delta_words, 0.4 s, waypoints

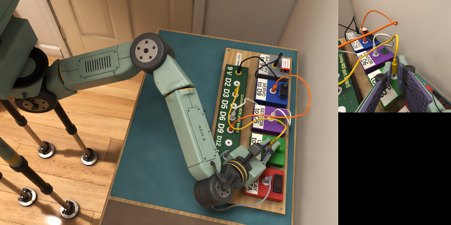R 265 851 362, 70 38 61, 66 -1 -75, 10. Base. Camera 1786, -1 88 48, 100 1 0

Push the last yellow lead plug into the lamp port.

R down 7 close 10 B500500500
